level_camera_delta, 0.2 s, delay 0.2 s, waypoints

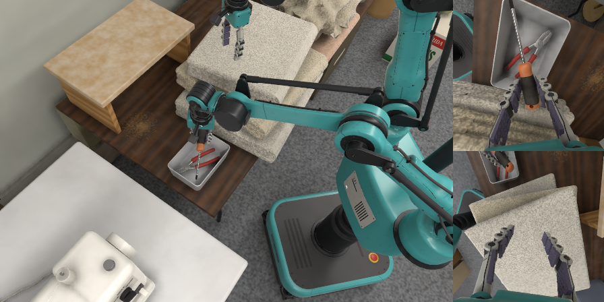R 69 738 809, 0 100 0, -50 0 87, 64. L -21 949 588, 0 100 8, -100 -1 6, 32. Camera 1791, 6 87 50, 100 -7 0

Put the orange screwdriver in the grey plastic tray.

R500499499500499500500 L500518500500500500490
